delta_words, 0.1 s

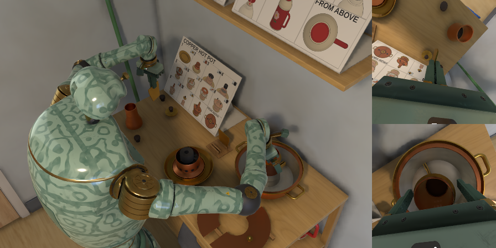R 242 1185 944, 33 94 13, 36 1 -93, 110. L -222 1091 1312, 0 100 0, -82 0 57, 2. Base. Camera 1309, -5 72 70, 100 7 0

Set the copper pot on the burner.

R near 1 close 36 L right 0 close 2 B500500500
